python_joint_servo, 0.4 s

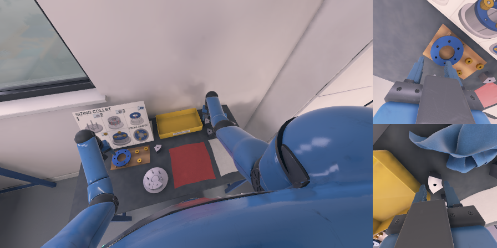R joints 21 41 40 0 -81 12, 618 -418 66, 0 0 -100, -53 -85 0, 46. L joints 8 22 82 0 -103 6, 562 280 117, 1 0 -100, 24 -97 0, 54. Torso joints 810. Base. Camera 98 -28 876, 54 -22 -81, -38 -92 0
right.servo_j([0.359, 0.722, 0.690, -0.002, -1.412, 0.205])
right.gripper.move(0.046)
left.servo_j([0.134, 0.376, 1.435, 0.002, -1.805, 0.107])
left.gripper.move(0.054)
torso.move(0.810)
base.move(0.000, 0.000, 0.000)

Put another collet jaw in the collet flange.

right.servo_j([0.360, 0.745, 0.609, -0.002, -1.355, 0.213])
